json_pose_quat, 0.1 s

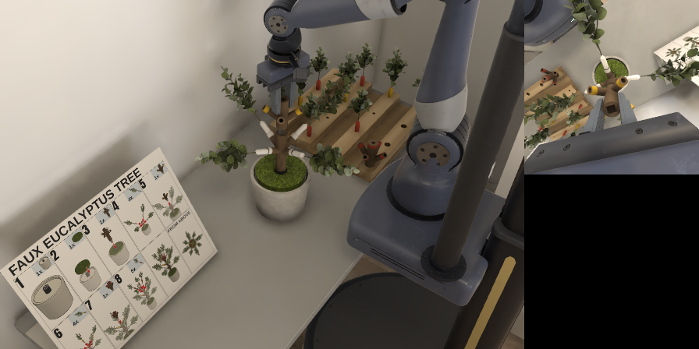R 390 90 329, 0 0 -100, 25 97 0, 26. Base. Camera -218 965 1173, 43 -56 -71, -80 -60 -1
{"arm": {"position": [0.390, 0.090, 0.329], "rotation": [0.002, 0.125, 0.992, 0.001], "gripper": 0.026}, "base": [0.000, 0.000, 0.000]}

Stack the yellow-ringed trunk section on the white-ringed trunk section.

{"arm": {"position": [0.390, 0.090, 0.323], "rotation": [0.002, 0.124, 0.992, 0.001], "gripper": 0.000}}
